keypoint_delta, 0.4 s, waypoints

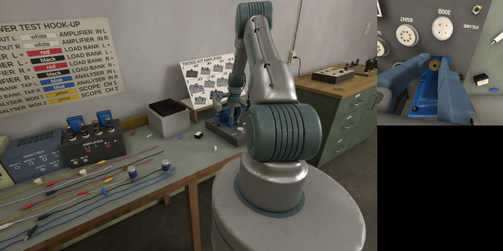R 213 531 962, -6 100 -2, -93 -6 -36, 22. Base. Camera 589, -3 49 87, 100 7 0

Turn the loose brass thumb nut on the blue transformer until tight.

R501501503488499484511500544 B500500500
